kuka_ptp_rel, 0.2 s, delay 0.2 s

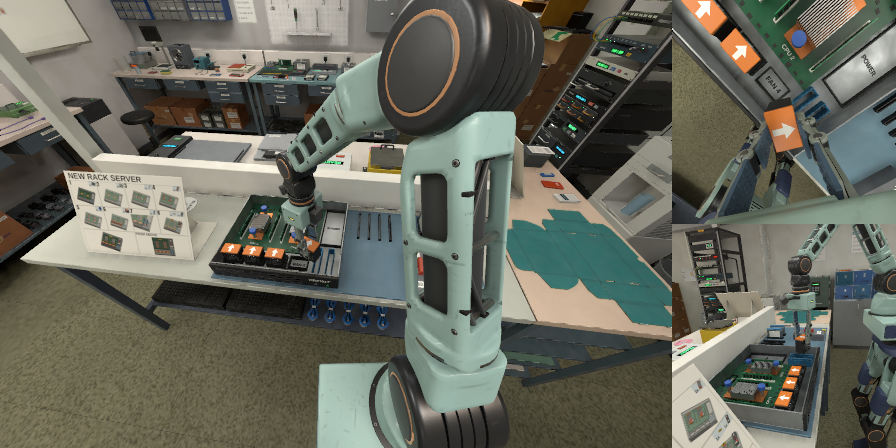R joints -7 25 26 111 -15 47 -17, 424 210 153, 0 0 -100, 84 -54 0, 37. Torso joints 441. Base. Head -1 47. Camera 0 134 697, 68 -1 -73, -2 -100 0

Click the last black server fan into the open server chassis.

PTP_REL {A1 -0.36, A2 2.59, A3 1.30, A4 -1.88, A5 -2.13, A6 0.00, A7 -5.51}
GRIP(25.9)
